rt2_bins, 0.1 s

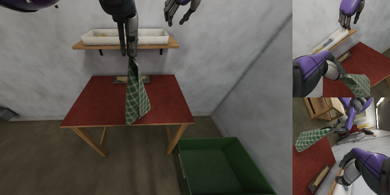R 573 -115 525, 59 11 -80, -19 98 0, 30, tips 15 24 124, 21 69 126, 4 69 125, -12 70 122. L 415 42 467, 0 0 -100, -100 1 0, 0, tips 15 -43 124, 22 -50 125, 4 -51 126, -13 -47 122. Base. Head 0 45. Camera 104 0 582, 71 0 -71, 0 -100 0

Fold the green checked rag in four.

0 128 128 128 128 128 128 175 128 128 128 128 128 128 128 128 128 128 128 128 128 128 128 128 128 128 255 128 128 128 128 128 128 128 128 128 128 128 128 128 128 128 128 128
